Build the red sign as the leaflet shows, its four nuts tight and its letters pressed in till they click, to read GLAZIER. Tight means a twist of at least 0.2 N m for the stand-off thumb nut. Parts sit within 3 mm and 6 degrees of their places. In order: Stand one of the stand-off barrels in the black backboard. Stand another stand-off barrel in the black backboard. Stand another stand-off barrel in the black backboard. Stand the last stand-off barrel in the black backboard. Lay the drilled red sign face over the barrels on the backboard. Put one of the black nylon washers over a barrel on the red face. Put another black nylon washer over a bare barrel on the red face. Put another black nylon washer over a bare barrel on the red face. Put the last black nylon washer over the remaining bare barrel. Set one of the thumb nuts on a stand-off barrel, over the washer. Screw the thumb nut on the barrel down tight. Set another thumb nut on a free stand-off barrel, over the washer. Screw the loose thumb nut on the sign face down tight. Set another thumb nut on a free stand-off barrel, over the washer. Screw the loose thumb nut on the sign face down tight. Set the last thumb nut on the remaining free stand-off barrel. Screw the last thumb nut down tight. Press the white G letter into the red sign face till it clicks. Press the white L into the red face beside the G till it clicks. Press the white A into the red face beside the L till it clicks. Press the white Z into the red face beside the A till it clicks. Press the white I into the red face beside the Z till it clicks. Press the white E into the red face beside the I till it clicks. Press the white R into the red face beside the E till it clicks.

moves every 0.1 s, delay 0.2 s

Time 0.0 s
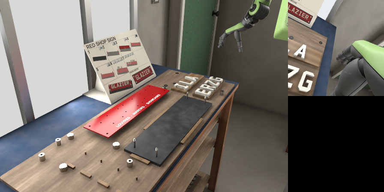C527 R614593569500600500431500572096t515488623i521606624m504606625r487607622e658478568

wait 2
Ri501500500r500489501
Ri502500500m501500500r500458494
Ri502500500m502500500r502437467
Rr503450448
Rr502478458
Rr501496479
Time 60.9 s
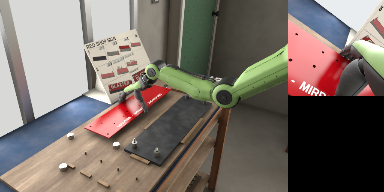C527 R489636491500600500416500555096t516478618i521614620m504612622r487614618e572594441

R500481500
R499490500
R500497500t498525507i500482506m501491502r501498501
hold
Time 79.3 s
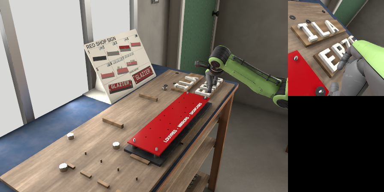C527 R577626513499600500525500597018t517524607i517570608m507544574r490540566e634603458

R516500528500517499500
R516499529500517500500
R517499531501517500500
R519499534501517500500
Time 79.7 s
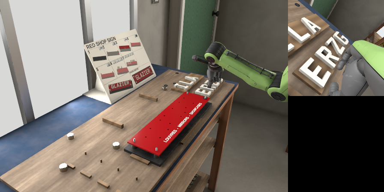C527 R583626524500600499547500588018t517524607i517570608m507544574r490540566e632599463

R522499539500516500500
R524499543500513500500
R525500545501508500500
R525499545501504500500
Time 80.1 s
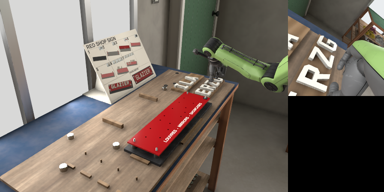C527 R591626540500600499567501574018t517524607i517570608m507544574r490540566e628593470

R525499545501499500500
R523499541501495500500
R513500524
R504499507501498500500
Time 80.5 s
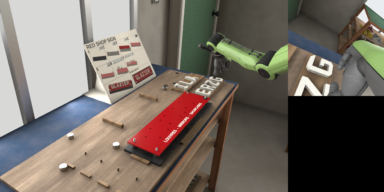C527 R604626562500600499569501572018t517524607i517570608m507544574r490540566e623581479

hold
hold
R500500500 B501500502
B508500513
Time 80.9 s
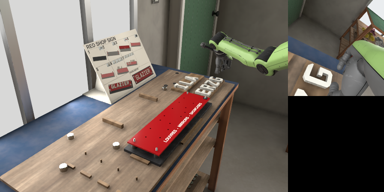C527 R605626564500600500568500573018t517524607i517570608m507544574r490540566e623580480

B521501530
R495501500 B532501546
B537502553
B535502553
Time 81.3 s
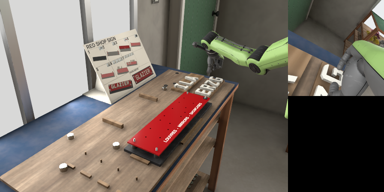C527 R588625566499600500564501577018t517524607i517570608m507544574r490540566e614580482

B528501541
B516500522
hold
R504499500
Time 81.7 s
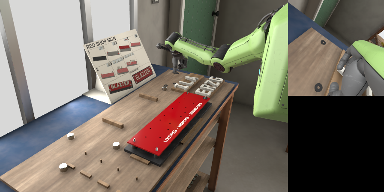C527 R544626567500600500552500586018t517524607i517570608m507544574r490540566e581580488

hold
hold
hold
hold
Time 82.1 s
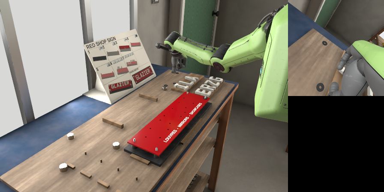C527 R546626567500600500552500586018t517524607i517570608m507544574r490540566e581580488

R501499500
hold
hold
hold
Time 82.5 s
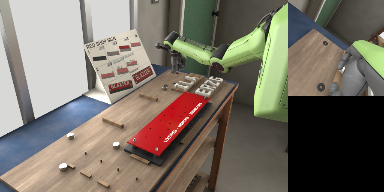C527 R546626567500600500552500586018t517524607i517570608m507544574r490540566e581580488

R499519499500496500500
R498538498500492500500
R499541498500491500500
R499532499500492500500
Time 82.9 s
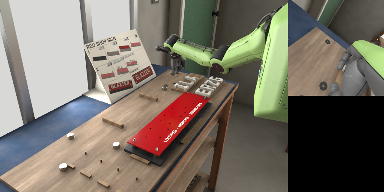C527 R545632566500600500548500588018t517524607i517570608m507544574r490540566e581581487

R499521499500494500500
R500511500
R501504500
R500503499500500500500i500501500
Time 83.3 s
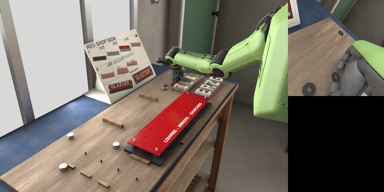C527 R545644566500600500539500592018t517524607i517570608m507544574r490540566e581585485

hold
R500503500500500500500
Ri500501501
hold
Rt501504500i500497501
Rt501505500i500496501
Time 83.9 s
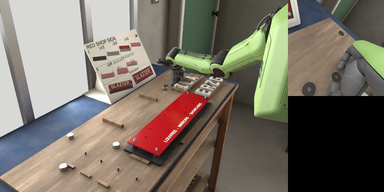C527 R545644566500600500538500592018t517524606i517570607m507544574r490540566e581585485

hold
R500502499i500496501
Ri500496501
Rt500502500i500496500
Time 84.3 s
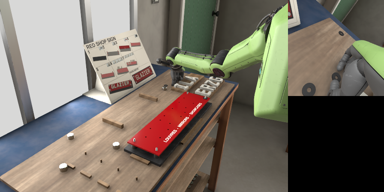C527 R545644567500600500538500592012t517528606i517566607m507544574r490540566e581585485

Rt500502500i500496500
Rt500503500i500496500
Rt500503500i500496501
Rt500499500i500500501
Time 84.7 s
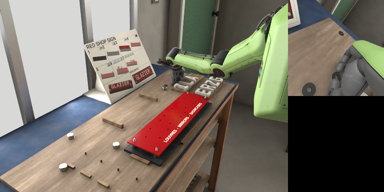C527 R545644567500600500538500592007t517531606i518561607m507544574r490540566e581585485

Rt500501499i500498499m500500499r500500499
Rt501504498i501496498m500500497r500500497
R500499499499501500500t501506498i501495498
R500495499499502500500m500500497r500500497
R500491500500503500500t500506497i501493497m500500497r500500497
